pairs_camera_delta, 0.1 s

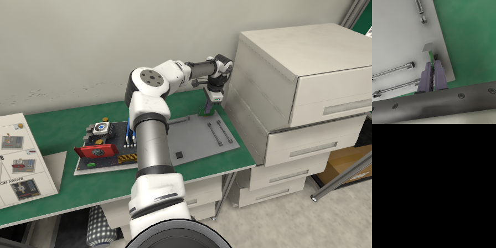R 99 -66 810, -15 69 71, -22 -72 65, 4. Base. Camera 596, 0 -69 -72

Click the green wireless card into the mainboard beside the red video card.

position x=+0 y=-3 z=-4 grip=-4
